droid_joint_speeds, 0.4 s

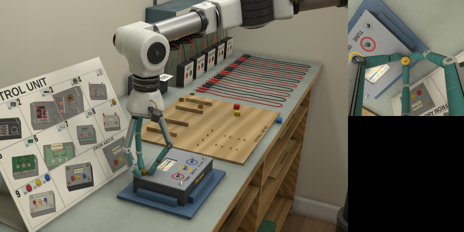R joints 78 -19 -95 42 -97 80 -132, 506 277 68, 0 0 -100, 97 24 0, 19, tips 0 -16 200, 14 8 199, -14 8 199. Torso joints 458. Base. Camera 45 1179 616, 37 -85 -37, -91 -41 5

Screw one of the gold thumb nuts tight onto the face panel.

[-0.01, -0.01, 0.01, -0.02, -0.01, 0.00, 1.01, 1.00, 0.000, 0.002, 0.001, -0.002, -0.001, 0.000, 0.001, 0.000, 0.000, 0.000, 0.000, 0.000, 0.000]
